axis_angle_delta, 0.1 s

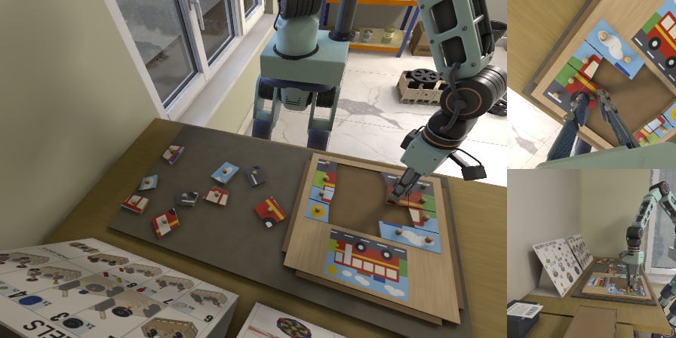R 413 362 51, 1 1 -100, 82 -57 0, 27. Base. Camera 825 151 576, -57 -25 -78, -32 94 -7

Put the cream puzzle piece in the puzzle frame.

position: 0.0 0.0 0.0; rotation: 0.65 -0.32 0.68 0.1; gripper: 3.1
